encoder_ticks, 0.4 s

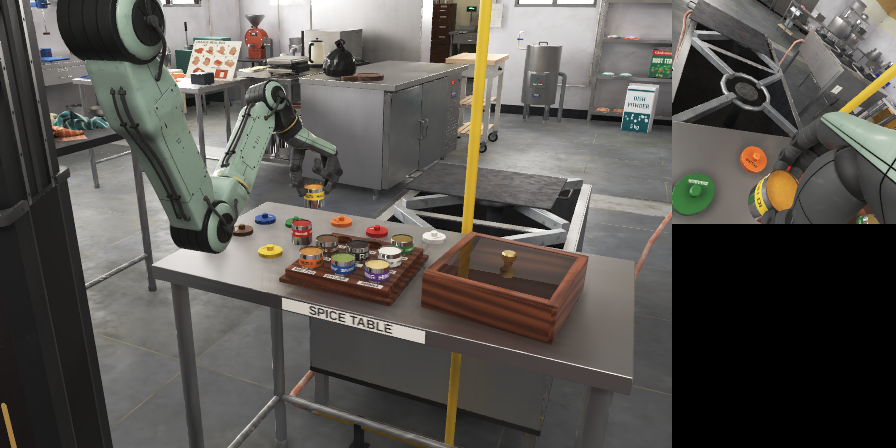R joints -65 20 112 -23 -100 30, 375 483 124, 0 1 -100, 91 42 1, 42, tips 19 25 149, 31 85 150, 8 86 150, -14 51 67. Torso joints 663. Base. Camera 331 -898 558, 7 93 -36, 100 -7 0
1306,2270,3318,1783,911,2389,42,19,25,149,31,85,150,8,86,150,-14,51,67,663,0,0,2048

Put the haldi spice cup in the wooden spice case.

1425,2214,3427,1844,888,2285,27,21,44,145,30,75,148,8,75,147,-14,52,67,663,0,0,2048
